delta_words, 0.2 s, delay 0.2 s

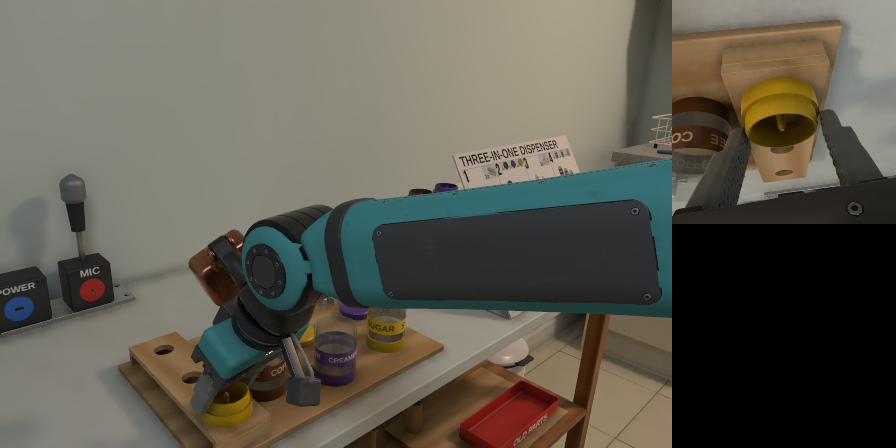R -119 363 510, -41 85 33, -63 0 -78, 56. Camera 1249, 1 31 95, 100 -2 0

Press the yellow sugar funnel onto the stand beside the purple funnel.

R up 4 close 16
